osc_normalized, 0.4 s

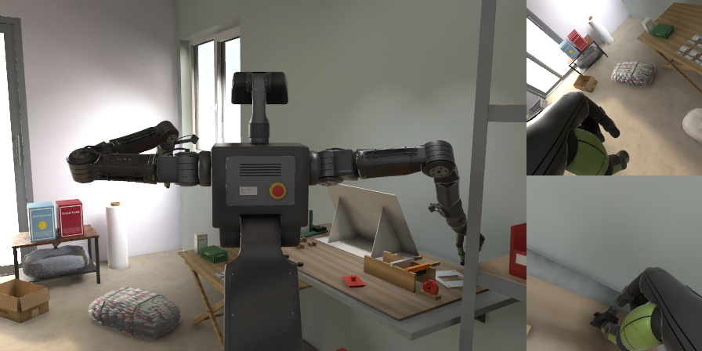R 167 -751 61, 2 0 -100, 28 -96 1, 0, tips 15 36 124, 16 57 125, 7 45 63, -10 43 56, -22 42 51. L 328 327 310, 1 1 -100, -94 -34 -1, 9, tips 15 -29 124, 15 -64 125, 7 -44 74, -10 -40 66, -22 -39 60. Base. Camera -1331 65 571, 99 -6 -14, -6 -100 0

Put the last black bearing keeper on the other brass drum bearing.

[0.401, 0.199, 0.327, -0.099, -0.032, 0.477, 1.00, 0.000, 0.000, 0.000, 0.000, 0.000, 0.000, 0.000, 0.000, 0.000, 0.000, 0.000, 0.000, 0.000, 0.000, 0.000, 0.000, 0.000, 0.000, 0.000, 0.000, 0.000, 0.81, 0.000, 0.000, 0.000, 0.000, 0.000, 0.000, 0.000, 0.000, 0.000, 0.000, 0.000, 0.000, 0.000, 0.000, 0.000, 0.000, 0.000, 0.000]
